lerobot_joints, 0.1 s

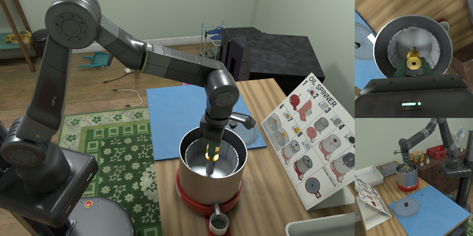R joints -25 39 71 0 69 -154, 591 171 1054, 0 0 -100, -2 -100 0, 36. Torso joints 505. Base. Camera 649 -356 1688, -22 68 -70, 95 31 -1
{"j1.pos": -24.6, "j2.pos": 39.3, "j3.pos": 71.5, "j4.pos": -0.1, "j5.pos": 69.3, "j6.pos": -154.0, "grip.pos": 33, "t1.pos": 504.9, "forward.pos": 0.0, "left.pos": 0.0, "turn_left.pos": 0.0}

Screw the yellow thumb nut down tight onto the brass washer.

{"j1.pos": -24.6, "j2.pos": 39.5, "j3.pos": 71.7, "j4.pos": -0.1, "j5.pos": 68.9, "j6.pos": -154.0, "grip.pos": 0, "t1.pos": 504.9, "forward.pos": -0.1, "left.pos": 0.0, "turn_left.pos": 0.0}
